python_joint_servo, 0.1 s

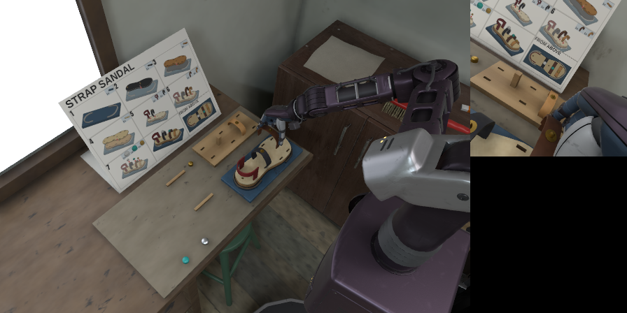R joints 77 91 -108 112 51 -26 59, 415 -372 93, 5 22 -97, 98 -18 1, 50, tips 13 -5 104, 13 78 107, 5 38 53, -8 35 47, -18 35 43. Torso joints 733. Base. Camera 137 290 960, 30 -50 -81, -84 -54 3
arm.servo_j([1.350, 1.589, -1.877, 1.960, 0.893, -0.462, 1.027])
arm.gripper.move(0.050)
arm.move_thumb(0.013, -0.005, 0.104)
arm.move_index(0.013, 0.078, 0.107)
arm.move_middle(0.005, 0.038, 0.053)
arm.move_ring(-0.008, 0.035, 0.047)
arm.move_little(-0.018, 0.035, 0.043)
torso.move(0.733)
base.move(0.000, 0.000, 0.000)

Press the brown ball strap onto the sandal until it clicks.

arm.servo_j([1.325, 1.636, -1.899, 2.049, 0.761, -0.458, 1.151])
arm.gripper.move(0.035)
arm.move_thumb(0.014, 0.023, 0.105)
arm.move_index(0.014, 0.059, 0.108)
arm.move_middle(0.005, 0.038, 0.054)
arm.move_ring(-0.009, 0.035, 0.047)
arm.move_little(-0.018, 0.035, 0.042)
